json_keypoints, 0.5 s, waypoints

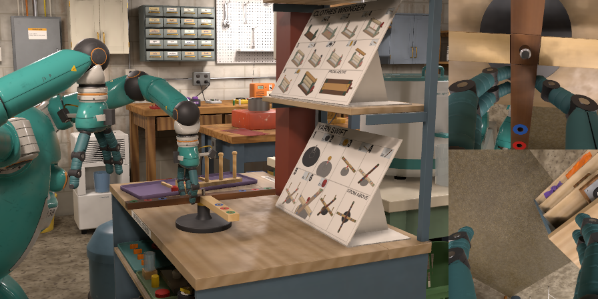R 288 -441 238, 0 0 -100, 49 87 -1, 126, tips 0 -75 146, 12 74 147, -12 74 147. L 521 -58 86, 3 3 -100, 21 -98 -2, 24, tips 0 21 145, 12 -20 146, -12 -20 146. Base. Camera 355 -1595 470, 17 97 -16, 99 -17 0
{"right": {"points": [288.7, -440.1, 358.4, 252.2, -504.2, 238.8, 324.3, -377.1, 238.0], "thumb": [0.0, -74.9, 145.6], "index": [11.5, 73.7, 146.7], "middle": [-11.5, 73.7, 146.7]}, "left": {"points": [517.8, -61.3, 205.7, 525.9, -79.5, 85.3, 516.7, -36.7, 86.2], "thumb": [0.0, 20.6, 144.8], "index": [11.5, -20.3, 146.3], "middle": [-11.5, -20.3, 146.1]}, "base": [0.0, 0.0, 0.000]}

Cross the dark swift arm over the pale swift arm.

{"right": {"points": [288.4, -440.1, 358.3, 251.9, -504.2, 238.7, 324.0, -377.1, 237.9], "index": [11.5, 73.6, 146.8], "middle": [-11.5, 73.6, 146.8]}, "left": {"points": [517.6, -61.3, 205.6, 526.2, -81.1, 85.3, 516.3, -35.1, 86.2], "thumb": [0.0, 22.9, 145.1], "index": [11.5, -22.6, 146.5], "middle": [-11.5, -22.5, 146.2]}}
